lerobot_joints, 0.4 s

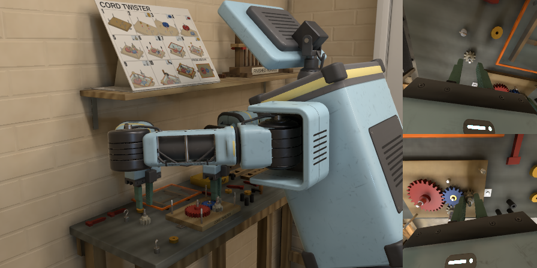R joints 108 17 -97 103 -97 83 -106, 427 -18 48, 0 -1 -100, 22 -98 1, 20. L joints 110 39 -96 92 87 -83 53, 536 212 67, 0 0 -100, 0 -100 0, 31. Torso joints 438. Base. Camera -363 1039 540, 61 -76 -21, -78 -63 -1
{"right_j1.pos": 107.8, "right_j2.pos": 16.6, "right_j3.pos": -97.2, "right_j4.pos": 102.6, "right_j5.pos": -97.0, "right_j6.pos": 83.0, "right_j7.pos": -106.0, "right_grip.pos": 18, "left_j1.pos": 110.3, "left_j2.pos": 39.0, "left_j3.pos": -95.8, "left_j4.pos": 92.2, "left_j5.pos": 87.4, "left_j6.pos": -82.5, "left_j7.pos": 53.3, "left_grip.pos": 28, "t1.pos": 437.9, "forward.pos": 0.0, "left.pos": 0.0, "turn_left.pos": 0.0}

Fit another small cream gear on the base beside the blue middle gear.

{"right_j1.pos": 107.6, "right_j2.pos": 16.4, "right_j3.pos": -97.3, "right_j4.pos": 102.3, "right_j5.pos": -97.2, "right_j6.pos": 82.9, "right_j7.pos": -106.1, "right_grip.pos": 28, "left_j1.pos": 110.3, "left_j2.pos": 39.0, "left_j3.pos": -95.8, "left_j4.pos": 92.1, "left_j5.pos": 87.4, "left_j6.pos": -82.5, "left_j7.pos": 53.2, "left_grip.pos": 28, "t1.pos": 438.0, "forward.pos": 0.0, "left.pos": 0.1, "turn_left.pos": 0.0}
